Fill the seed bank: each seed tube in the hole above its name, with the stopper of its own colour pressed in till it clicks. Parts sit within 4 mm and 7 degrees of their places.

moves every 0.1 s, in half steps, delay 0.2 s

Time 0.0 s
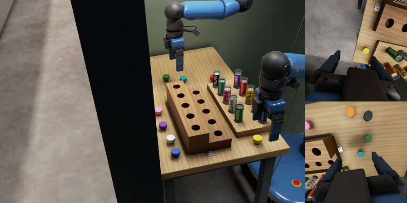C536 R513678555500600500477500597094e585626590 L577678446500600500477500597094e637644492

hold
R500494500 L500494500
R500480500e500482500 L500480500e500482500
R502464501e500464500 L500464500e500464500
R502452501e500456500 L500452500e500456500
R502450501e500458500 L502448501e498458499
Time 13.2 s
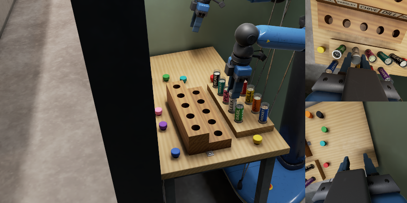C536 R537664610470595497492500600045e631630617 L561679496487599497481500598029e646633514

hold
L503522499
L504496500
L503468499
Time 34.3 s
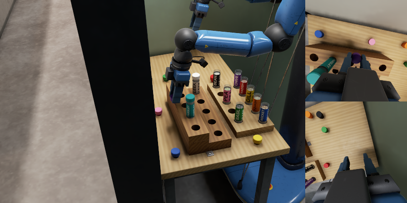C536 R537664610471596498492500600045e631630617 L510677494480598496481500598029e598629506

L588488558
L588488558
L588488558
L587488555
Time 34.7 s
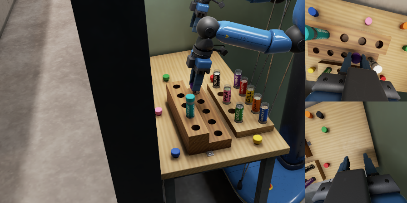C536 R537664610471596498492500600045e631630617 L532673508480598496481500598029e622634510

L587488555
L588488558
L588488558
L586488557
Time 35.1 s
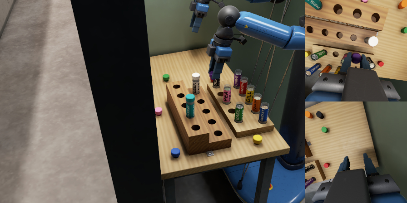C536 R537664610471596498492500600045e631630617 L549670519480598496481500598029e635634509

L578490551
L568494545
L552512536
L537528525
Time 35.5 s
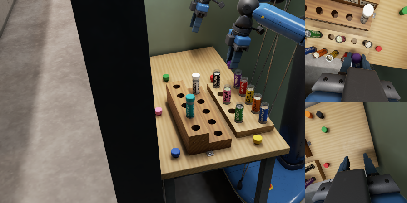C536 R537664610471596498492500600045e631630617 L569668532480598496481500598029e650631499

L520530513500500500500
L507524505
L501516503
L499508502
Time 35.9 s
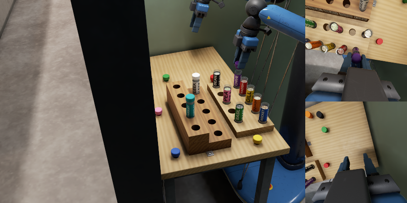C536 R537664610471596498492500600045e631630617 L574673535480598496481500598029e652630495

hold
hold
L502502501
L502508501
L500512500
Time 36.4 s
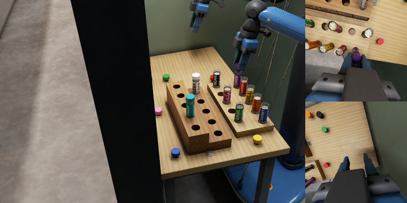C536 R537664610471596498492500600045e631630617 L574674535480598496481500598029e652630494

L500514500
L500520500
L500524500
L502522501
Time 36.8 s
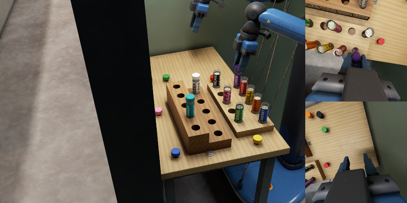C536 R537664610471596498492500600045e631630617 L574677535480598496481500598029e653630494

L503530499
L501530498
hold
hold
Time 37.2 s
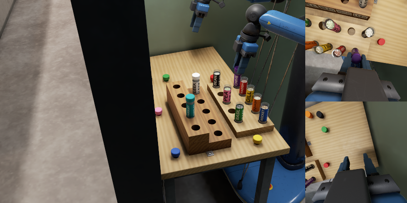C536 R537664610470595498492500600045e631630617 L574679536478597496480500598029e653630494

hold
L503498497
L503470497
L496444498
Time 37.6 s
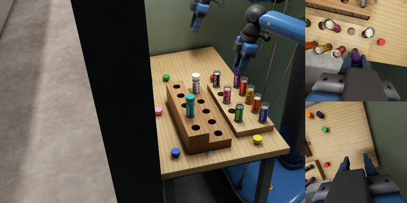C536 R537664610471596498492500600045e631630617 L574679536478598496480500598029e653630494

L493434497
L482446486
L466462472
L447472457
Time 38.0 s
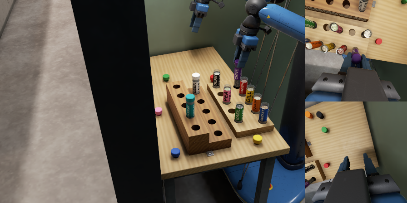C536 R537664610471596498492500600045e631630617 L573668535480598496481500598029e650631497

L430476445
L422478440500500500500
L421478437
L422476438499500502500
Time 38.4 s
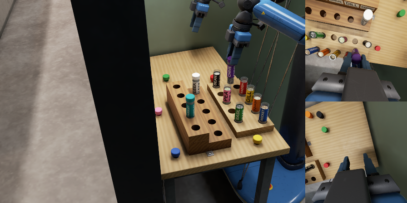C536 R537664610471596498492500600045e631630617 L561661524480598497481499598029e642633507

L422476438
L422478440499500502500
L422476440
L422476440501500503500
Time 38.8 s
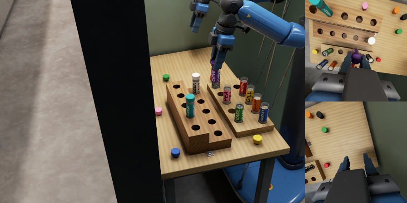C536 R537664610471596498492500600045e631630617 L545657512480598497481499598029e629635510

L423478440
L434482447
L445490456
L458508466
